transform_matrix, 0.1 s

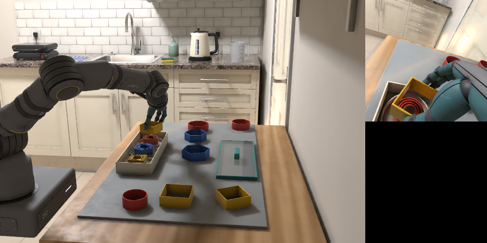R 392 345 89, -38 16 -91, 38 93 1, 52, tips 13 7 105, 18 71 105, 3 72 105. Base. Camera 663 -945 487, -12 95 -28, 99 12 -1
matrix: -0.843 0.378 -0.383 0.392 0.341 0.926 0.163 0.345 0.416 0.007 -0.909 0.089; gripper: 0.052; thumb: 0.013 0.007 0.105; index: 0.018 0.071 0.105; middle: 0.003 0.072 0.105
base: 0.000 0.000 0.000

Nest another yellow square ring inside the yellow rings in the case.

matrix: -0.881 0.233 -0.411 0.389 0.210 0.972 0.102 0.270 0.424 0.003 -0.906 0.089; gripper: 0.037; thumb: 0.013 0.014 0.104; index: 0.018 0.066 0.105; middle: 0.003 0.068 0.105
